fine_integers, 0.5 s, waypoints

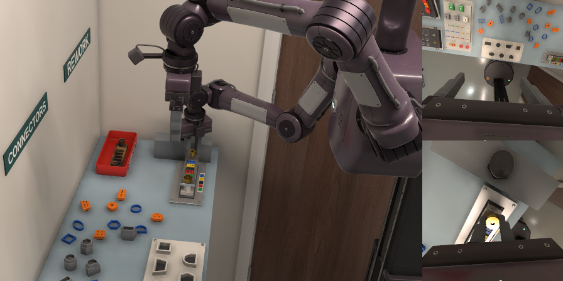R 468 -458 77, 0 0 -100, -86 -52 0, 24. L 507 154 522, 0 0 -100, 0 -100 0, 110. Base. Camera 477 1272 1138, -3 -86 -51, -100 0 7
46816,-45755,7674,27343,-15458,-1,2398,50711,15351,52186,31413,-22,-1,11000,0,0,0

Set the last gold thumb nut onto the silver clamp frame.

46744,-45736,7572,15808,-27138,-21,24,50738,15314,52177,31420,-23,0,11000,-19,2,-1
